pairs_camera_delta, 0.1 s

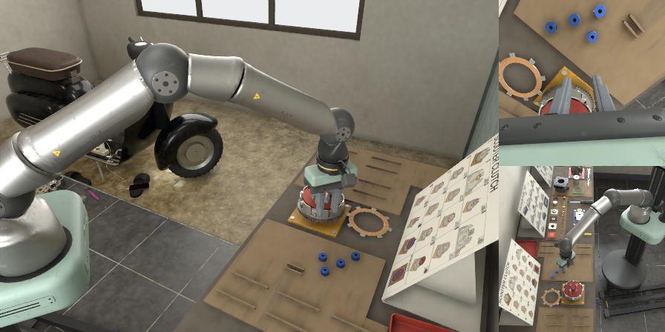R 188 102 913, 3 83 56, -95 19 -23, 28. Base. Camera 1506, -3 -83 -56

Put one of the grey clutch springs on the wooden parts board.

position x=+9 y=-37 z=+35 rotation rx=-0.4 ry=+0.3 rz=+0.5 | base forward=+0 left=+0 turn_left=+0.0
